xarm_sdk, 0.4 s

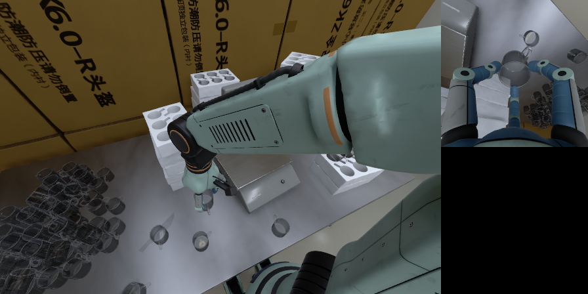R 279 140 1052, 0 1 -100, -6 100 1, 53, tips 0 -34 146, 30 17 146, -30 17 146. Base. Head -22 47. Camera 47 180 1505, 63 -26 -73, -38 -93 0
arm.set_servo_cartesian([279.2, 139.7, 1051.5, 179.5, 0.2, -176.7])
arm.set_gripper_position(316)
arm.move_thumb(0.0, -33.9, 146.2)
arm.move_index(30.0, 17.3, 146.1)
arm.move_middle(-29.9, 17.4, 146.2)
base.move(0.0, 0.0, 0.0)
head.move(-22.2, 47.0)

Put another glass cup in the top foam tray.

arm.set_servo_cartesian([296.2, 19.6, 1053.9, 180.3, -0.1, -206.2])
arm.set_gripper_position(226)
arm.move_thumb(0.0, -24.9, 143.6)
arm.move_index(19.0, 10.3, 142.1)
arm.move_middle(-17.8, 10.8, 142.6)
